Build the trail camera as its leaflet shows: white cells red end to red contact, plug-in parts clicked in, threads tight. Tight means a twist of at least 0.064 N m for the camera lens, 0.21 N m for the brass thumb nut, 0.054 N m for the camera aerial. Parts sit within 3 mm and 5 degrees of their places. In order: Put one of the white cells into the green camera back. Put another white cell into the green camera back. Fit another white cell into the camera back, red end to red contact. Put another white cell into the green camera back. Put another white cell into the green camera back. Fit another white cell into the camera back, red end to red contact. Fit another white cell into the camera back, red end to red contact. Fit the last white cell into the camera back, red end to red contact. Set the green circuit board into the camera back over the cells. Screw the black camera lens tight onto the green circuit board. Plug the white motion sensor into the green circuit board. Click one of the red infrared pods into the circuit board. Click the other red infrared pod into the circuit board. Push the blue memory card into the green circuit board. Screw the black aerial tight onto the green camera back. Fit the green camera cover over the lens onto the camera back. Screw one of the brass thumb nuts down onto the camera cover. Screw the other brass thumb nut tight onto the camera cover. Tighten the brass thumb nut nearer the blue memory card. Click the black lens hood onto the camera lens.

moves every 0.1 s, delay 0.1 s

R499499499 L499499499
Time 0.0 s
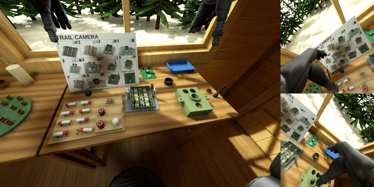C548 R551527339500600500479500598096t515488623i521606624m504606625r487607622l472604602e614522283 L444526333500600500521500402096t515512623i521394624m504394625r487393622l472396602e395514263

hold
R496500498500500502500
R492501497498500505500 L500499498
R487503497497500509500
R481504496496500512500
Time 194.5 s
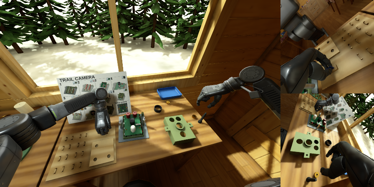C541 R590602344499600500405499530023t515520625i515573626m506544574r490540566l479539559e629578269 L447637325500600500478500598000t515460623i523448625m506448625r490459564l479461558e403576290

L500493499r500500497
L500486499l500500498e498491501
L505476500500501500500r500500497l500500498e500479504
L513468501500502500500e506475508
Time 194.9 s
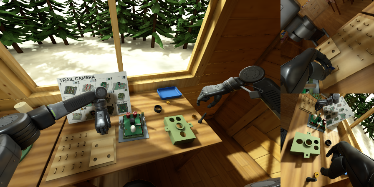C541 R590602344499600500405499530023t515520625i515573626m506544574r490540566l479539559e629578269 L447634325500600500478500598000t515460623i524448625m505448625r490459560l479460555e402574290

L527463504500502500500r500499497l500499498e517478513
L541464506500503500500e528475517
L550468508500503500500e539476520
L553473509500503500500r499499499l500499499e546483519
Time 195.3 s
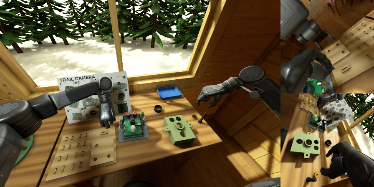C541 R590602344499600500405499530023t515520625i515573626m506544574r490540566l479539559e629578269 L456622326500600500480500598000t515460623i524448625m505448625r490459557l479459553e409564295

L555476509500504499500e550489516
L556480509501504499500e555492514
L556488509501503499500e560495511
L553498508500503500500e561501504
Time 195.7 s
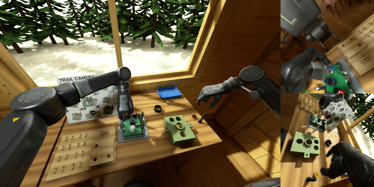C541 R590602344499600500405499530023t515520625i515573626m506544574r490540566l479539559e629578269 L482610331500600500487500599000t515460623i524448625m505448625r490458556l478458551e430558302

L536517505e547510501
L515534501
L502535500501500499500
L498527499
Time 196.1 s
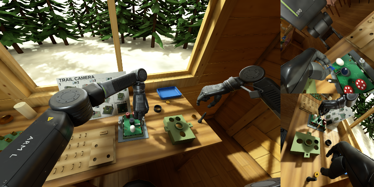C541 R589602344499600500405499530023t515520625i515573626m506544574r490540566l479539559e628578269 L497617334499600499489501599000t515460623i524448625m505448625r490458556l478458551e448562303

L498514499
hold
hold
hold
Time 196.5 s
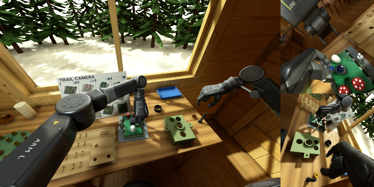C541 R590602344499600500405499530023t515520625i515573626m506544574r490540566l479539559e629578268 L498624334500600500489500599000t515460623i524448625m505448625r490458556l478458551e449566303

hold
hold
hold
L498498498
hold
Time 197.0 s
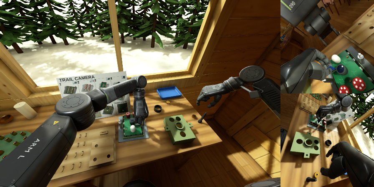C541 R590602343499600500405499530023t515520625i515573626m506544574r490540566l479539559e629578269 L498624334500600500489500599000t515460623i524448625m505448625r490458556l478458551e449566303

hold
hold
L500500499
L501501500500501500500
L501502500
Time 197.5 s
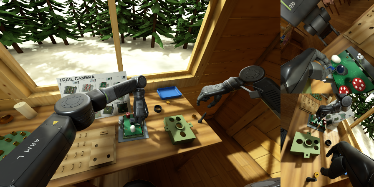C541 R590602344499600500405499530023t515520625i515573626m506544574r490540566l479539559e629578269 L498624334500600500489500599000t515460623i524448625m505448625r490458556l478458551e448566303

L501503499
L500503498
L499503499
L499503499
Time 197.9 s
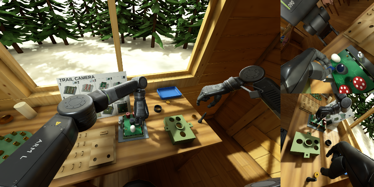C541 R590602344499600500405499530023t515520625i515573626m506544574r490540566l479539559e629578269 L498626334500600500490500600000t515460623i524448625m505448625r490458556l478458551e450567302

L499503499
L499503499
L499504499
L499504499
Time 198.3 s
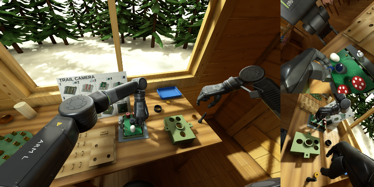C541 R590602344499600500405499530023t515520625i515573626m506544574r490540566l479539559e629578269 L498627334500600500490500600000t515460623i524448625m505448625r490458556l478458551e450568302

L499506500
L499508500
L499510500
L499499500
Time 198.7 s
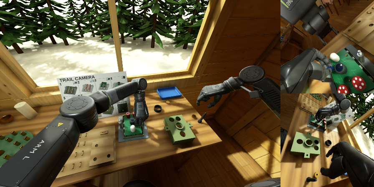C541 R590602344499600500405499530023t515520625i515573626m506544574r490540566l479539559e629578269 L498628334500600500490500600000t515460623i524448624m505448624r490458556l478458551e451568303

hold
hold
hold
hold
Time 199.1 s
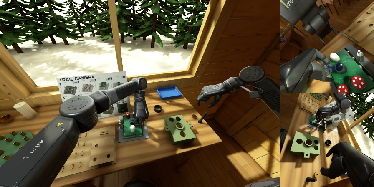C541 R590602343499600500405499530023t515520625i515573626m506544574r490540566l479539559e629578268 L498627334500600500490500600000t515460623i524448624m505448625r490458556l478458551e451568302

hold
L498497499
L498493499
L499491499
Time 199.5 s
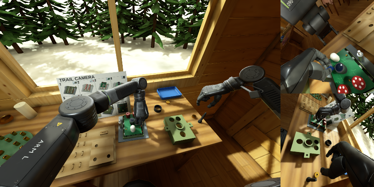C541 R590602344499600500405499530023t515520625i515573626m506544574r490540566l479539559e629578269 L498627334500600500490500600000t515460623i524448624m505448625r490458556l478458551e450568302

L499490499
L499493498
hold
hold
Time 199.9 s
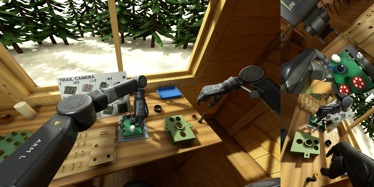C541 R590602344499600500405499530023t515520625i515573626m506544574r490540566l479539559e629578269 L498624334500600500490500600000t515460623i524448624m505448625r490458556l478458551e450567303

hold
hold
L500499499
hold
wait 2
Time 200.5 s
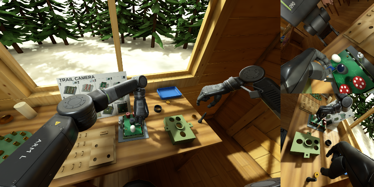C541 R590602344499600500405499530023t515520625i515573626m506544574r490540566l479539559e629578269 L498624334500600500490500600000t515460623i524448624m505448625r490458556l478458551e450567302

L500500498
L500501497
L500502496
L499502497
L499503499500501500500
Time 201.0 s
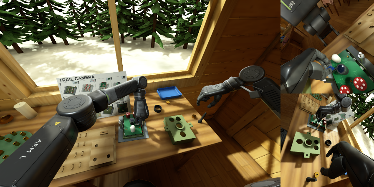C541 R590602344499600500405499530023t515520625i515573626m506544574r490540566l479539559e629578269 L498625333500600500490500600000t515460623i524448624m505448625r490458556l478458551e449567302

L499503499
L500503499
L499503499
L499503499
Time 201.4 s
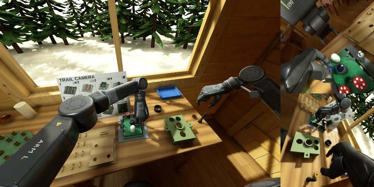C541 R590602344499600500405499530023t515520625i515573626m506544574r490540566l479539559e629578269 L498627334500600500491500600000t515460623i524448624m505448625r490458556l478458551e450568302

L499504499
L499504500
L499504500
L499504500
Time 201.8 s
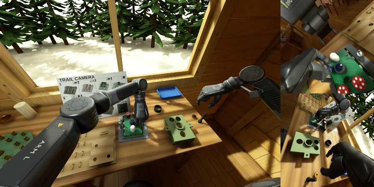C541 R590602344499600500405499530023t515520625i515573626m506544574r490540566l479539559e629578269 L498628334500600500491500600000t515460623i524448625m505448625r490458556l478458551e451569302

L499505499
L499506499
L499507499
L499507500
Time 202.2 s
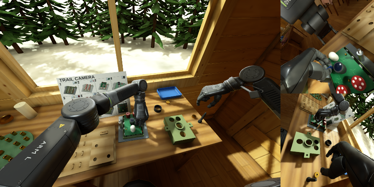C541 R590602344499600500405499530023t515520625i515573626m506544574r490540566l479539559e629578269 L498630334500600500491500600000t515460623i524448625m505448624r490458556l478458551e451570302

L499508499
L499509499
L499499500
L499499500
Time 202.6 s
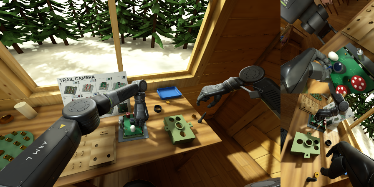C541 R590602344499600500405499530023t515520625i515573626m506544574r490540566l479539559e629578269 L498631334500600500491500600000t515460623i524448624m505449624r490458556l478458551e452571302

hold
hold
hold
hold
L499499499
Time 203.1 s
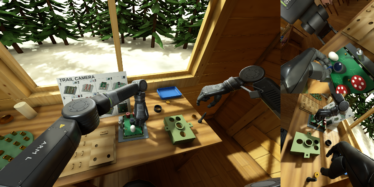C541 R590602344499600500405499530023t515520625i515573626m506544574r490540566l479539559e629578269 L498630334500600500491500600000t515460623i524448625m505448624r490458556l478458551e452571302

hold
hold
hold
R500499499t500502500i500499500 Lt502483493r500499499
R503502500t500506500i500495500 L499500499t501492497i499504499m500504498
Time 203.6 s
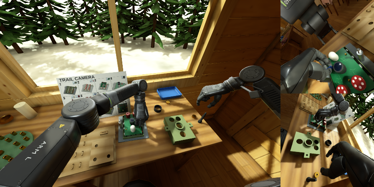C541 R590602344499600500405499530023t515520625i515573626m506544574r490540566l479539559e629578269 L498630334500600500491500600000t515460623i524448625m505448624r490458556l478458551e451571302

R507506501t500506500 L499500499500499500500t500501500i500499500m500499500r500501500
R513511502t500506500i500494500 L499494499r500501500
R519516504500499500500t500504499i500496499 L498486499t500501500i500498500m500498500
R522521504t501509498i501491498m500500498r500501498l500501499 L493474497501494500500t500501500i500498500m500498500
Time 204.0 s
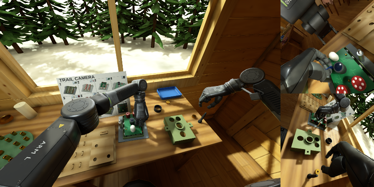C541 R594605344499600500405499530013t515527625i515567626m506544574r490540566l479539559e629579268 L498629334500600500490500599001t515462624i524446625m506447625r490458556l478458551e451570302

R522523504500499500500t500503499i500497499m500499500r500501500l500501500 L484467494501486500500t500503500i500497500m500497500
R515521502500499499500t500507499i500493499m500500498r500500499l500500499 L468466489500475499500i500495500m500495500r500500503l500500502e436486498
R507517501t499496501i499503501m500500501r500500501l500500501 L453470484500467499500t500503500m500495500r500501503l500501503e417489488
R502510499 L444476480499461500500r500501507e410493476
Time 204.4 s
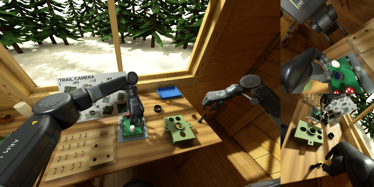C541 R602615346499600500404499528003t515534623i516560624m506543573r490540565l478539559e627582268 L489616331500600501465499594007t515465624i524442625m506442625r490458558l478458552e434565302

Rt500495501 L442482479499459500500t500502501i500498501m501498501l501502505e414497465
L443488479499458499500e419495455
R500498499 L446491480500458499500r500500502l500500503
L447492481499458500500r500500502l500500502
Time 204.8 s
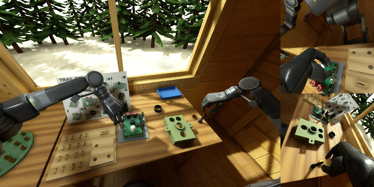C541 R603617346499600500404500528010t515529624i515564625m506543574r490540566l478539560e628583268 L465609323500600501418500557013t515467625i524439626m506439626r490459564l479461558e397562288

L446491481499458500500
L444491481500458500500
L443491480500459500500r500500501e461491428
L442491480500459500500e470490426
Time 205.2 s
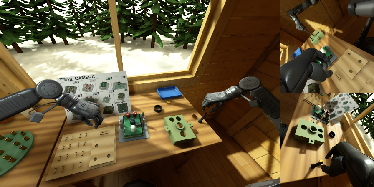C541 R603617346499600500404499528010t515528624i515564625m506543574r490540566l478539560e628583268 L443606316500600501400500499013t515467625i524439626m507439626r490459566l478461559e373561262

L441491480499460500500
L446492481499465500500
L453493484499471500500
L463494488500479500500
